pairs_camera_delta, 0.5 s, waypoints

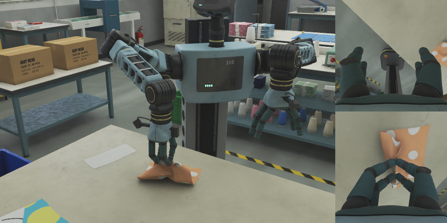R -16 151 1025, 1 93 36, 40 -34 85, 0, tips 19 2 129, 19 16 130, -19 17 129, -19 2 128. L 319 57 997, 2 93 37, -99 8 -14, 112, tips 19 66 131, 19 -66 131, -19 -66 131, -19 66 131. Camera 593, -2 -93 -37

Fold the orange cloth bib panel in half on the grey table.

R: position x=+4 y=-3 z=+10 rotation rx=+0.3 ry=-0.4 rz=-0.3 thumb thumb_x=+0 thumb_y=+23 thumb_z=-17 index index_x=+0 index_y=-37 index_z=-24 middle middle_x=+0 middle_y=-35 middle_z=-21 ring ring_x=+0 ring_y=+31 ring_z=-27 | L: position x=+0 y=+0 z=+0 rotation rx=-0.1 ry=+0.0 rz=+0.0
